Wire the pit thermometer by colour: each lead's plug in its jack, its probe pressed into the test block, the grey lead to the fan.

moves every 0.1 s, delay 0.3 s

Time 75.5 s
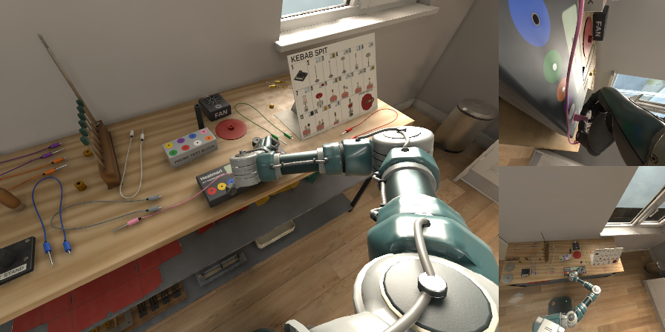C549 R519637374576560527467499595000t515536606i518557610m507545563r490543556l478542551e568580322

Rt499498500i499502500
R500499498t500498500i500502500
R499497498t500494501i499507499m500500502r500499501l500499501
R496494498t501489501i499512498m500499506r500500503
R490490495t502492501i499509498r500498506l501498505
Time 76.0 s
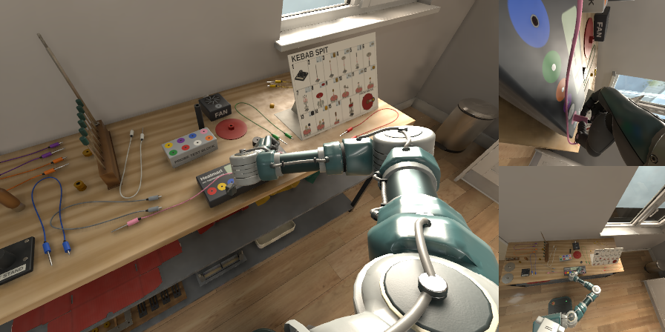C550 R519636373576560526467500594003t515533606i518559610m507545563r490543556l478542551e568579321

R484487492t502497499i500504499m500500506r500499504l501499504
R475485487m500500506r500497504l501498504
R468485483i500499500r500498503l500499505e476502510
R460486479r500499503e468504512
R455487476500500501500r500500502e463507511
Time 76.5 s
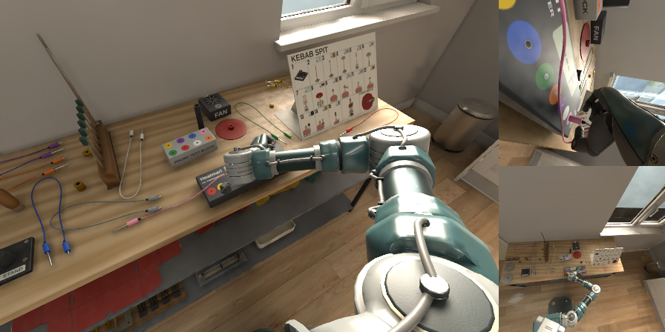C550 R513632371576560526467500594016t517525607i517569608m507544571r490541562l479539555e565579323

R452491473498499504500r500500502e461511508
R451492473497499507500r500500502e462499510
R451495473496498511500e466495509
R452496474494498515500e472500505
R453500473491497520500m500500501e482510499
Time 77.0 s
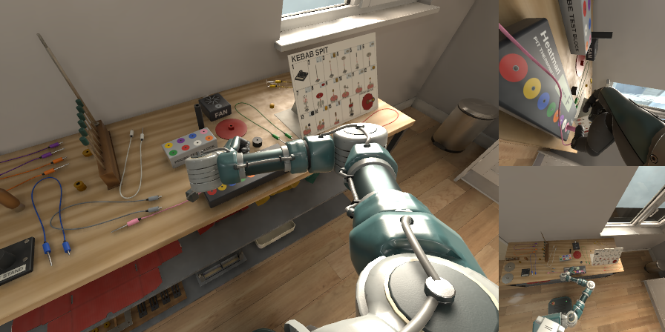C550 R494627361573563526466500594015t517526606i517568608m507544574r490540565l478539560e551582328

R453500474490497523500e488512497
R453501473489496525500e491512496
R453502473489496525500e493513496
R453505474488496525500
R454506474488497525500
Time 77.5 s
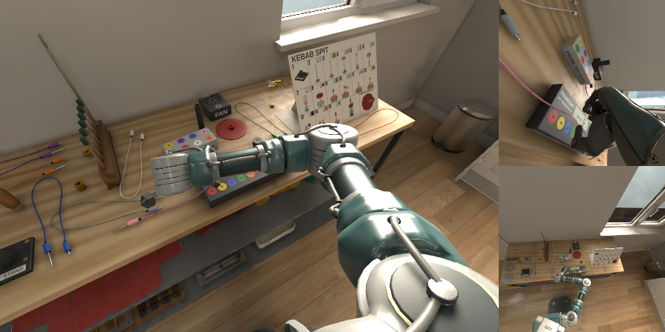C550 R469626348549585519462501592015t517526606i517568608m507544574r490540566l478539560e538584330

R454508474488497525500
R455510474488496525500
R456512475487496524500e498519490
R459514477488497522500
R465516480490497519500
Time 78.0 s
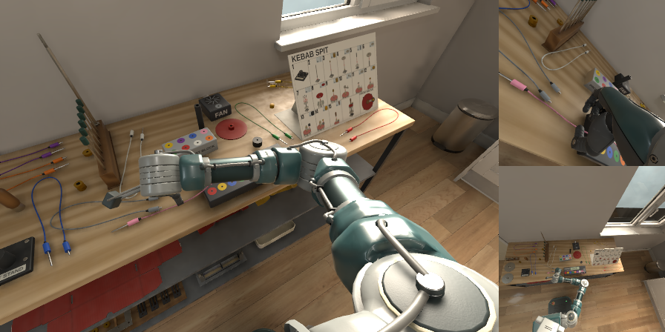C550 R441630334503600500454501589015t517526606i517568608m507544575r490540566l478539560e533595326

R471518483492498515500
R480517488494498511500
R487515492496499507500
R494511496
R498508498
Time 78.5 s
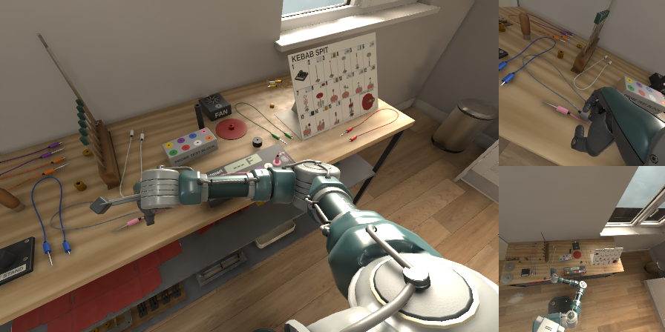C550 R424637325475596484450502587015t517526606i517568608m507544575r490540566l478539560e532602321

R500504499500500501500
hold
R500500499500500500500
hold
hold
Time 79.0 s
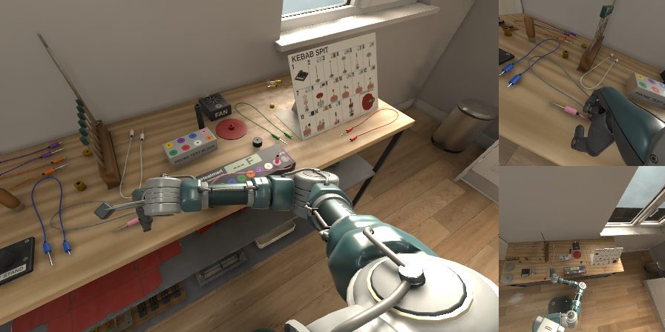C550 R422641323471594481449502586015t517526606i517568608m507544575r490540566l478539560e532606318

hold
hold
R500500499
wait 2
R497501499
R493503500501499500500
R486506502501498500500
R482509504501498500500
R482511503501498501500
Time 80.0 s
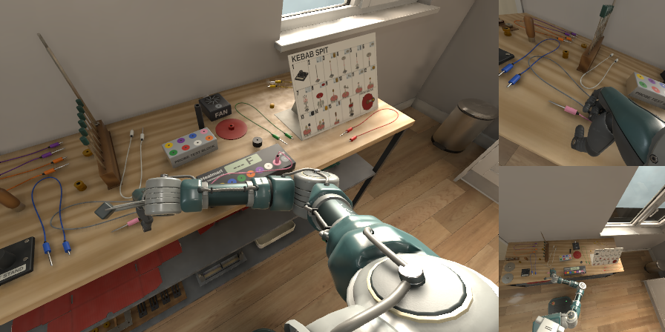C550 R422641324471594481450502586015t517526606i517568608m507544575r490540566l478539560e532606318

R486511502
R492509500501499500500
R496506500
R499503499
hold
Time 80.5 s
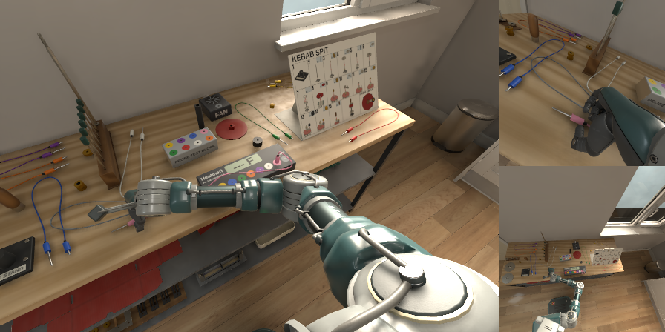C550 R414646325471594481447500585015t517526606i517568608m507544575r490540566l478539560e526607317

hold
hold
R500500499
R500502499
R500504499
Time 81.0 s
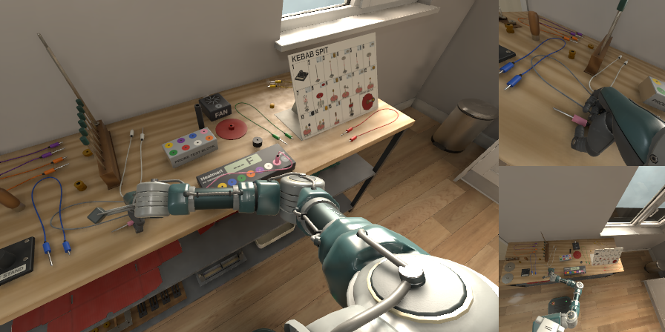C550 R413648326471594482446500584015t517526606i517568608m507544575r490540566l478539560e525608317

R499505499
R499506499
R500500499
Ri500500501
Rt500500501
